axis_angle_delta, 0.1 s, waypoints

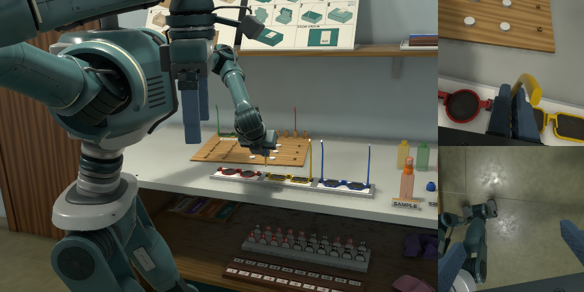R 252 -387 1199, 0 0 -100, -2 -100 0, 110. L 386 345 897, 25 68 -69, 94 -34 0, 4. Base. Camera 318 -1005 1365, -6 95 -31, 100 4 -5

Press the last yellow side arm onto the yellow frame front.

right position: 0.0 0.0 0.0
left position: 1.0 -0.4 -0.1; rotation: -0.61 -0.29 -0.74 0.3; gripper: 0.0
